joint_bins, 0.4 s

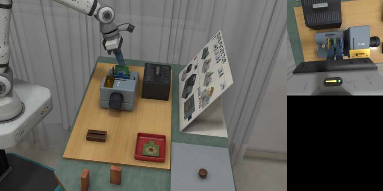R joints -40 7 112 -11 44 30, 459 295 1014, 32 9 -94, 29 -96 1, 5. Torso joints 409. Camera 935 -784 1746, -25 75 -61, 93 37 7

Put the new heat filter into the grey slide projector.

128 128 128 128 127 128 0 128
